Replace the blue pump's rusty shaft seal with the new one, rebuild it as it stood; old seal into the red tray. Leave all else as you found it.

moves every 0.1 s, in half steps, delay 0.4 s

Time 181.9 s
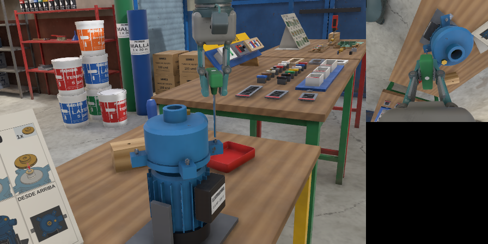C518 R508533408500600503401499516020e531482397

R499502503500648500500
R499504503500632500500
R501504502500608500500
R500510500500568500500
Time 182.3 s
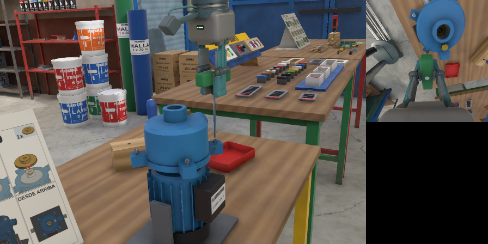C518 R508533408502600502450499586020e529482398

R500514500502534499500
R500512500
hold
R500508500500500500500
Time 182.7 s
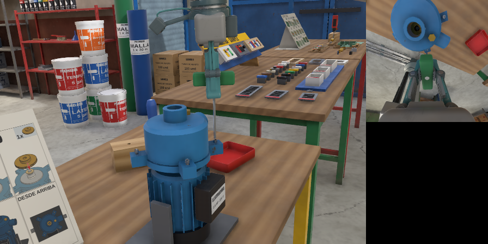C518 R508534408503600500514499599020e529483399

hold
hold
R500502500
R498496501
hold
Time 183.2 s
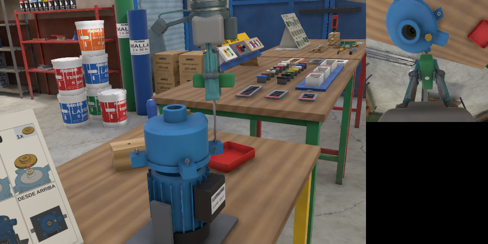C518 R508535408503600500519499598020e529484399

hold
R501502502
R500510500500500500500
R500510500
hold
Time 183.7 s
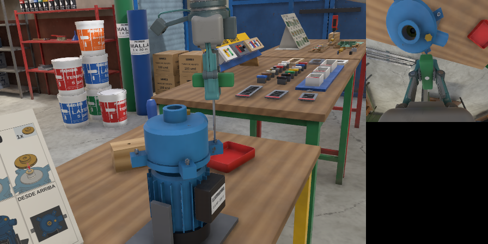C518 R508535408503600500519499598020e528483399

hold
R500502500500466500500
R500502500500430500500
R501502497500392500500
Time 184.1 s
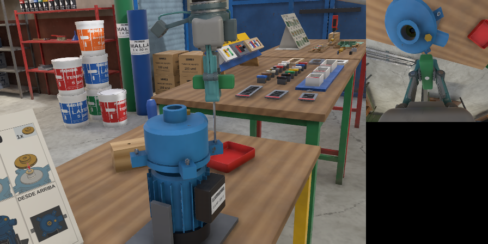C518 R508536408503600501519499598020e528484399

R501502497500370500500
R501502497500356500500
R502502499500352500500
R502502499500350500500
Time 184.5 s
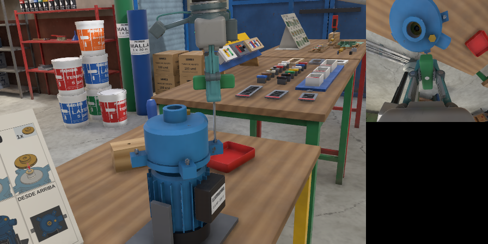C518 R508536408503600502486499599020e529484399

R502502499499350498500
R502502499499348498500
R502502499499348498500
R503502501500350500500
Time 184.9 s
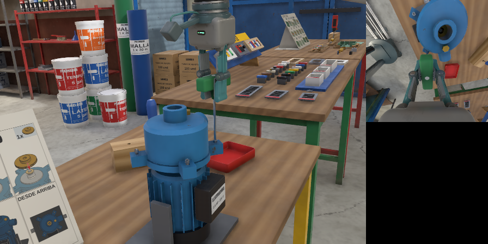C518 R508536408501600504416498555020e530484397

R503502501500350500500
R501502502500350500500
R501502502499350498500
R501502502499350498500
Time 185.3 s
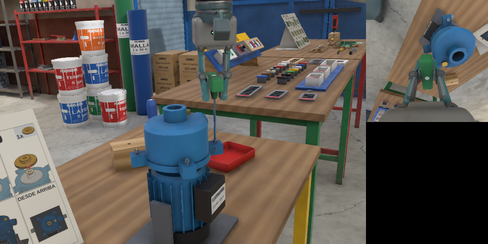C518 R508536408498600503405499470020e532484397

R501502502500348500500
R500502500500348500500
R500502500500350500500
R498502501500350500500
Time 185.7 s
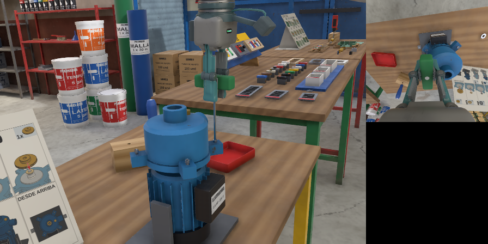C518 R508536408497600500462499407020e533484399

R498502501500350500500
R498502501500348500500
R498502501500348500500
R497502499500350500500
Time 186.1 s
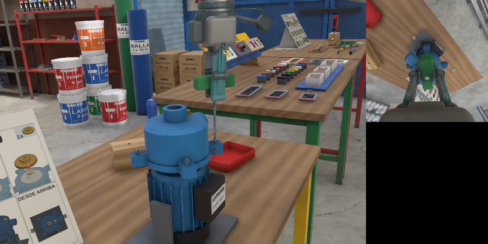C518 R508535408497600498548499412020e533484401

R497502499500350500500
R497502499500350500500
R497502499500352500500
R499502498500364500500
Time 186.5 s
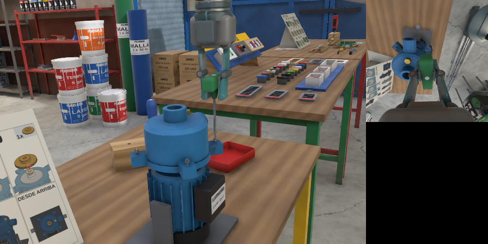C518 R508535409500600497598499482020e531484401

R499500498500384500500
R499492498500422500500
R500484500500466500500
R500482500500524500500
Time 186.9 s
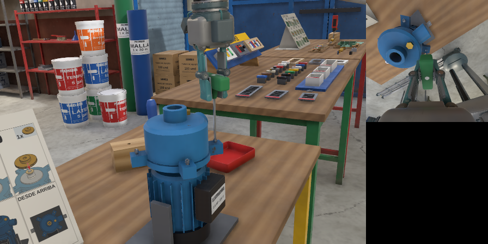C518 R508535409503600498578499562020e529484401

R500484500500574500500
R501494502500614500500
R501500502500636500500
R503500501500646500500
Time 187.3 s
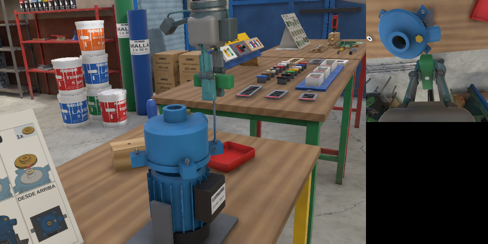C518 R508534408503600499558499581020e529483400

R503500498500648500500
R502500499500650500500
R502500499500650500500
R502498499500650500500
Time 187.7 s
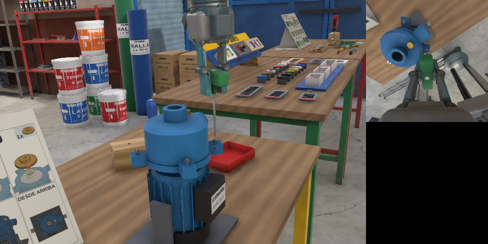C518 R508533409502600497597499522020e530482401

R502498499500650500500
R502500499500650500500
R501500497500650500500
R501500497500650500500
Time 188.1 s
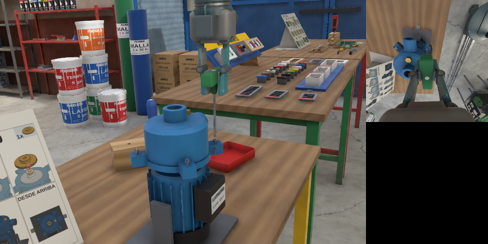C518 R508533408499600497579499439020e531482401

R499500498500650500500
R499500498500650500500
R499500498500650500500
R499500498500650500500
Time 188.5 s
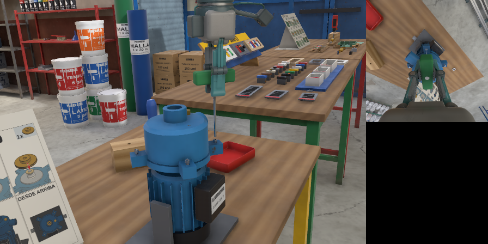C518 R508533408497600499504499400020e533482400

R499500498500652500500
R497500499500652500500
R498498501500652500500
R498498501500650500500
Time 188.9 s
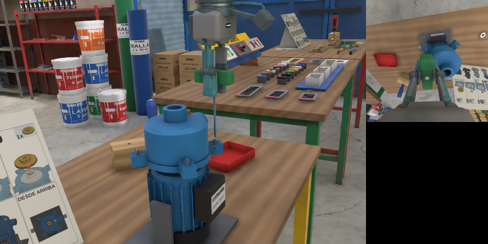C518 R508533408498600502425499434020e532482398

R498498501501650502500
R498500501500650500500
R498500501500650500500
R499502503500650500500
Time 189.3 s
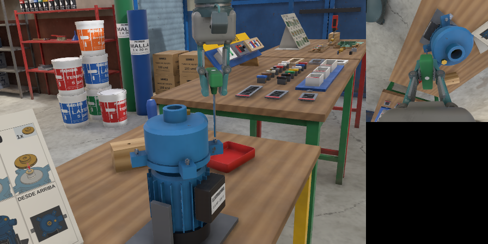C518 R508533408500600503401499516020e531482398

R499504503500648500500
R501504502500632500500
R500506500500608500500
R500510500500568500500
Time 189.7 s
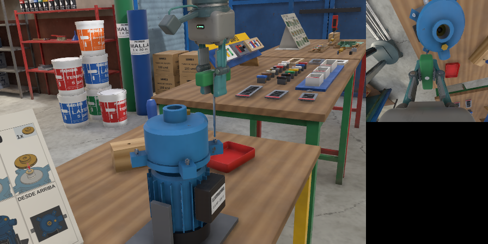C518 R508533408502600502450499586020e529482398

R500514500500534500500
hold
R500508500500504500500
hold
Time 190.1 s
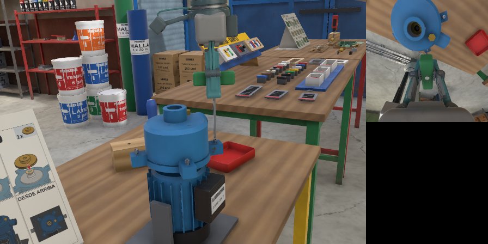C518 R508534408503600500514499599020e529483399

hold
hold
R500502500500464500500
R499502498500428500500
